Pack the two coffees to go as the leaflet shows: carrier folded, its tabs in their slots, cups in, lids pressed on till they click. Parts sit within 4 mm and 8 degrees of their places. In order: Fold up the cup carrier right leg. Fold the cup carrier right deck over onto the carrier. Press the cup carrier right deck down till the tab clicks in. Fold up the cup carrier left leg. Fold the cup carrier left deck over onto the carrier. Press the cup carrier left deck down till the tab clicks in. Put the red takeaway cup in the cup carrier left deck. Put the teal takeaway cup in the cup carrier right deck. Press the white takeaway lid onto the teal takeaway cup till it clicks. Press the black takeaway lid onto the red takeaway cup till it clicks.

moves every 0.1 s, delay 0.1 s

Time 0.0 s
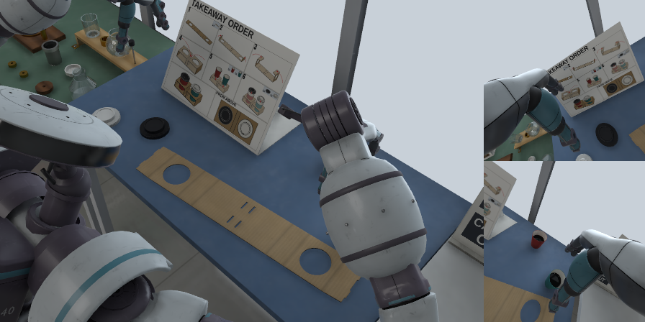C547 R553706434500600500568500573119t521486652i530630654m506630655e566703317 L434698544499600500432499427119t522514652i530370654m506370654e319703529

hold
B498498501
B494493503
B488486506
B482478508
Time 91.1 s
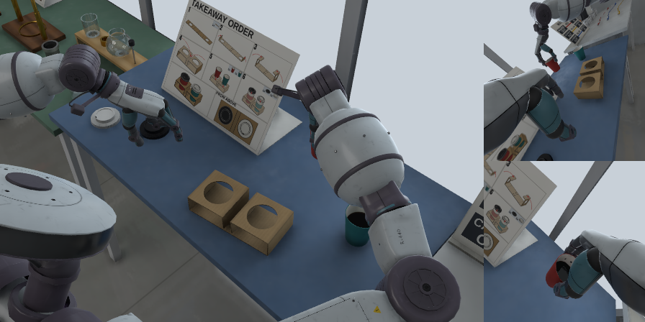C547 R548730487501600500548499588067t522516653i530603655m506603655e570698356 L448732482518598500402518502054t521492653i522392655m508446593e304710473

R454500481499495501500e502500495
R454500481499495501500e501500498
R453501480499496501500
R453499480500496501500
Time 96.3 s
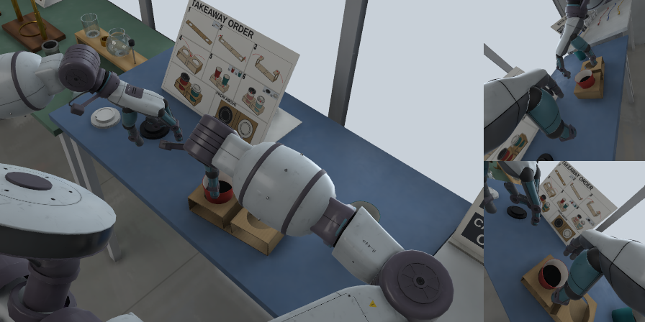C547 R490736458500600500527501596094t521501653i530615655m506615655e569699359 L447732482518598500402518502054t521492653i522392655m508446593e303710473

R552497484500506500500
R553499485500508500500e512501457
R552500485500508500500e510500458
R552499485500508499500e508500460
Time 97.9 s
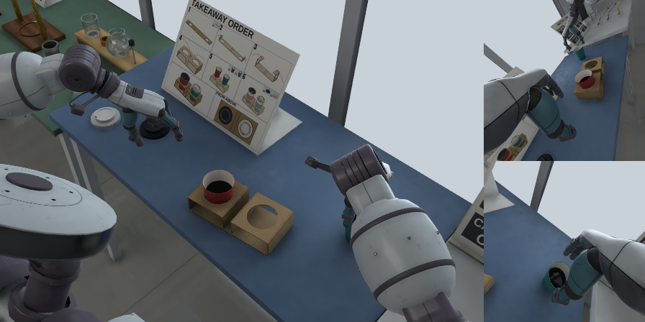C547 R567737435500600500562500579094t521501653i530615655m506615655e578701304 L448732482518598500402518502054t521492653i522392655m508446593e303710473

hold
hold
R500505500
R500511500
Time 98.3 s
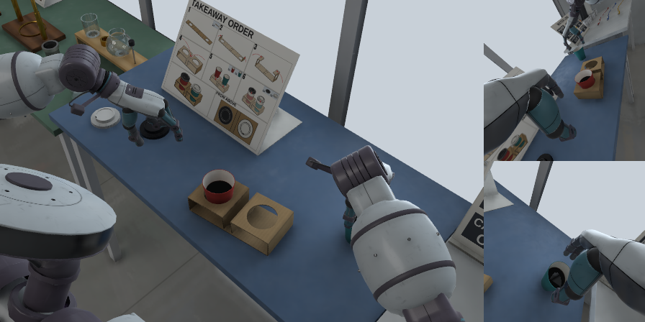C547 R568737435501600500562499579094t521501653i530615655m506615655e578702303 L448732482518598500402518502054t521492653i522392655m508446593e303710473

R500517500
R501519499
R501518499
R500516500t500502500i500498500m500498500
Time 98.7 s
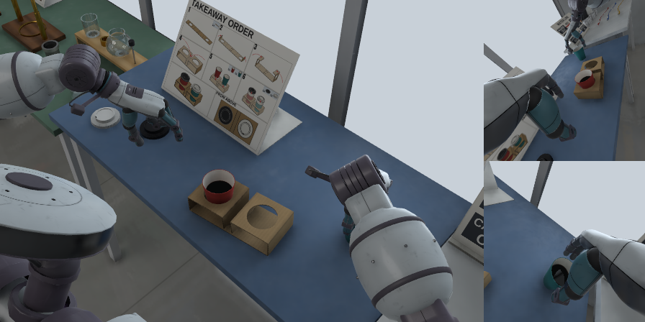C547 R568745435501600500562500579094t521501653i530615655m506615655e578705302 L448732482518598500402518502054t521492653i522392655m508446593e304710473

R500514500t500506500i500495500m500495500
R500510500t500509500i500492500m500492500
R500506500t500511500i500490500m500490500
Rt500511500i500489500m500489500
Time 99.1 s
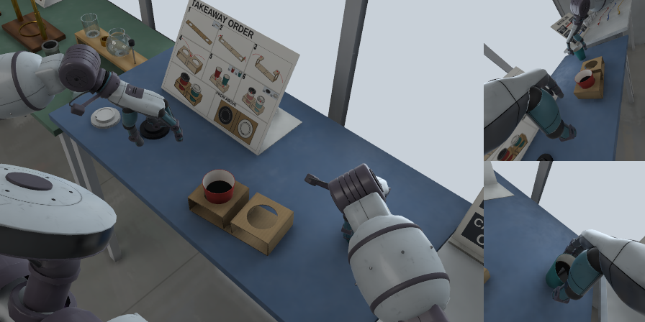C547 R568750435501600500562500579081t521507653i530609655m506609655e578707302 L448732482518598500402518502054t521492653i522392655m508446593e304710473

Rt500511500i500489500m500489500
Rt500510500i500489500m500489500
Rt500501500i499500500m500500499
Rt501506500i500499500m500501499
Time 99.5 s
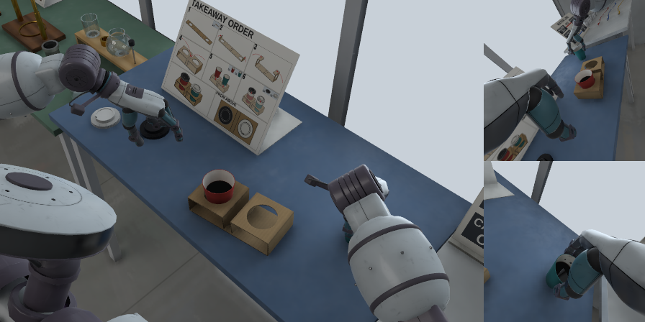C547 R568750435501600500562499579066t521513653i530600655m506600655e578707302 L448732482518598500402518502054t521492653i522392655m508446593e303710473

Rt501511499i500497499m500500499
hold
Rt500511499i500493499m500495499
Ri500492499m500494499
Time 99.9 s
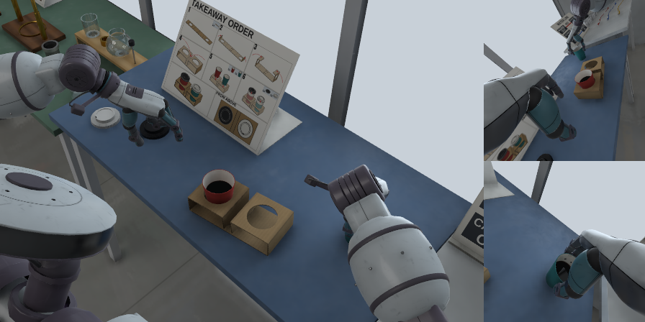C547 R568750435501600500562500579066t522515653i530602654m506602654e578707302 L448732482518598500402518502054t521492653i522392655m508446593e304710473

Ri499492500
hold
hold
hold
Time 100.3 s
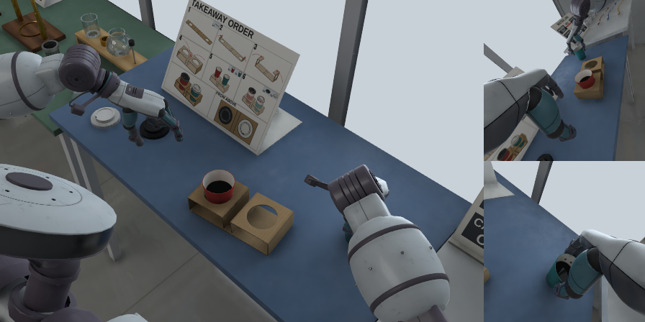C547 R568750435501600500562500579066t521515653i530601655m505601654e578707302 L448732482518598500402518502054t521492653i522392655m508446593e304710473

R500499500
hold
hold
R500493500e500494501
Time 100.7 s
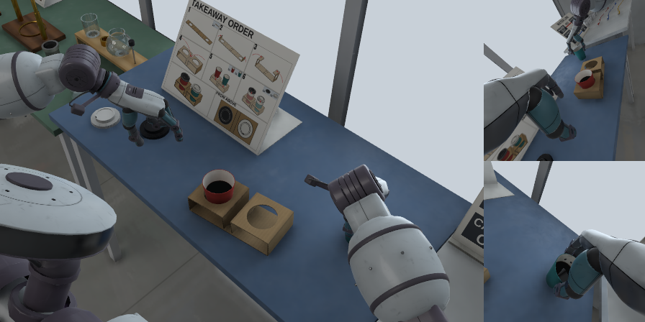C547 R568750435501600500562500579066t521515653i530601655m505601654e578707302 L448732482518598500402518502054t521492653i522392655m508446593e304710473

R499486500e501491499
R499478500
R497473500
R488465501500498501500
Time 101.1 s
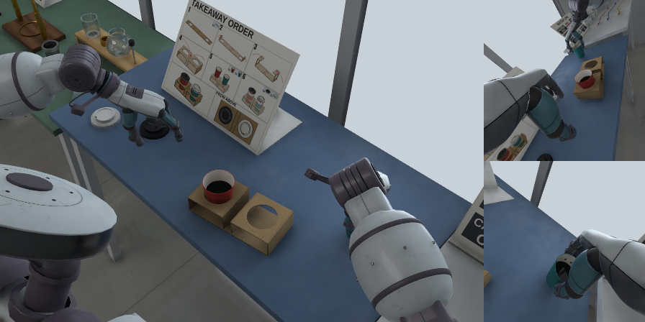C547 R567742435501600500562499579066t521515653i530601655m505601654e578703302 L448732482518598500402518502054t521492653i522392655m508446593e304710473

R477464502500497501500
R463472503500496500500e501488514
R453484505500495500500e501490517
R448494506500494500500e500494523
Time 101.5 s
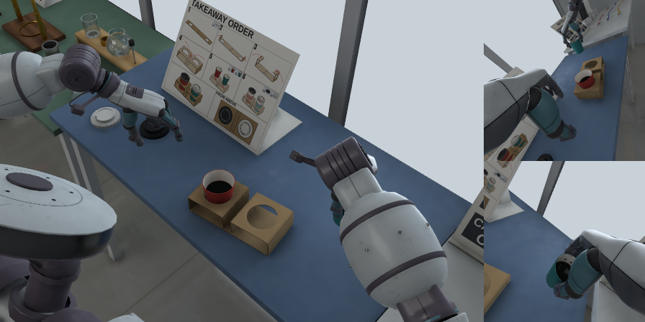C547 R556731436500600501558499581066t521515653i530601655m505601654e578700306 L448732482518598500402518502054t521492653i522392655m508446593e304710473

R447498506499495500500e501497525
R446500506499495500500e501498527
R447500505500495500500e499499530
R449500505500494501500e498499530
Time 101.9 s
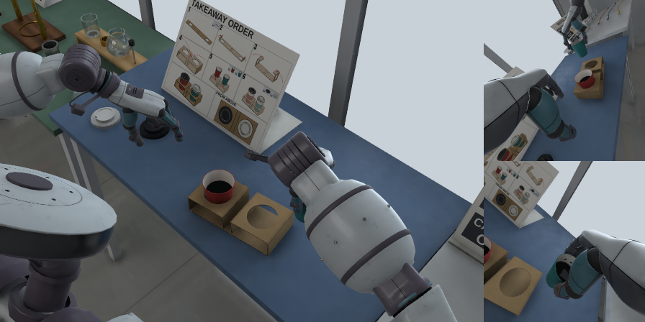C547 R533730438501600501551499586066t521515653i530601655m505601654e578698316 L448732482518598500402518502054t521492653i522392655m508446593e304710473

R453500505499494501500e498496529
R461502504499495501500
R470504503500495500500
R481506502500496500500
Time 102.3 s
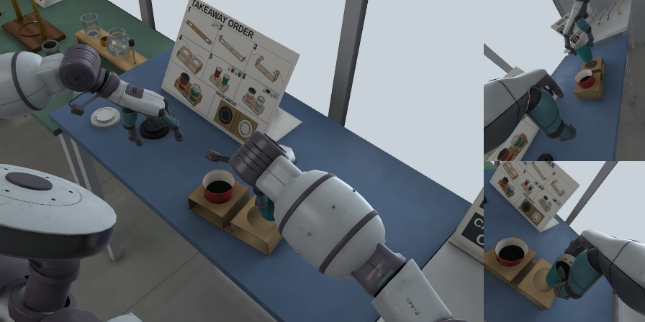C547 R515731440500600500545500589066t521515653i530601655m505601654e577697328 L447732482518598500402518502054t521492653i522392655m508446593e304710473

R491505501
R497503500
hold
hold
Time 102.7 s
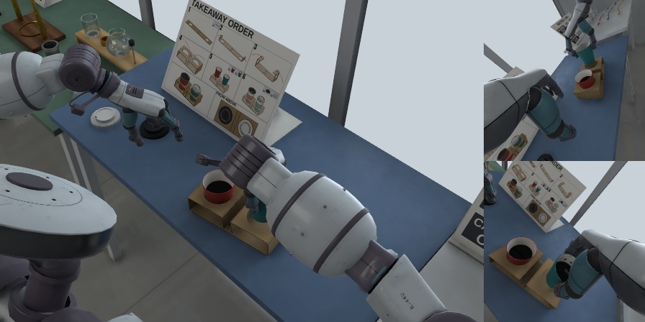C547 R511733440500600500542500591066t521515653i530601655m505601654e577698332 L448732482518598500402518502054t521492653i522392655m508446593e304710473

hold
R499506501
R499512501
R499518501t499511499i500493499m501496500
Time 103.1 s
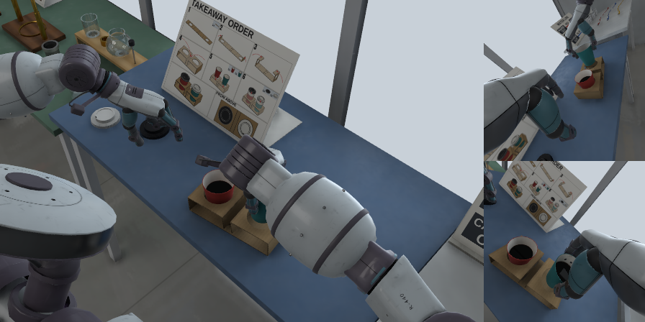C547 R510734440500600500542500591066t521515653i530601655m505601654e577699332 L448732482518598500402518502054t521492653i522392655m508446593e304710473

R500519501
R500521500e500509498
R500520500e501508496
R500517500e501508496
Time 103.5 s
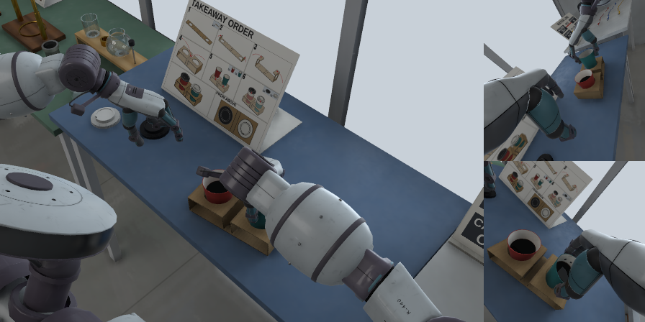C547 R510743441500600500542500591066t520515653i530600654m506601655e577703332 L448732482518598500402518502054t521492653i522392655m508446593e304710473

R500513500e500507498
R500510500e500505499
R500507500
R500504500t501511500
